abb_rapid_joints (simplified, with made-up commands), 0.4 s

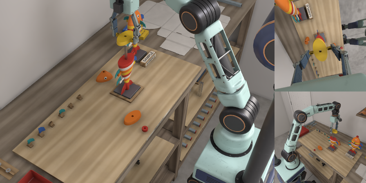R joints 0 27 -21 68 9 87 72, 554 -122 323, 0 0 -100, -100 2 0, 87. Torso joints 354. Base. Camera -76 821 1121, 37 -61 -70, -85 -52 0
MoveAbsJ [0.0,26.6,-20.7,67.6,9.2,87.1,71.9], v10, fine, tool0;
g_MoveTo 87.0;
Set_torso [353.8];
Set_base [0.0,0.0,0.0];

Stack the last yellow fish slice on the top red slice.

MoveAbsJ [-0.6,27.3,-20.8,68.6,8.5,86.4,72.3], v30, fine, tool0;
g_MoveTo 82.5;
Set_base [-0.1,0.1,0.0];
